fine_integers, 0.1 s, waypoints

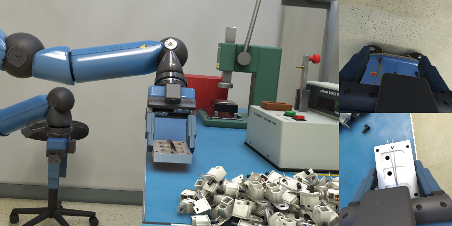R 747 -329 801, 3 -64 -77, -100 -5 0, 69. L 458 51 596, 0 0 -100, 0 -100 0, 94. Camera 694 -1165 991, 6 99 -15, 100 -4 8
74735,-32916,80104,18644,-17812,6745,6942,45839,5093,59572,-31414,1,11,9400

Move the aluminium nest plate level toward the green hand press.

74710,-32869,80478,18752,-17712,6832,5472,45821,5108,59575,-31415,-2,3,9400
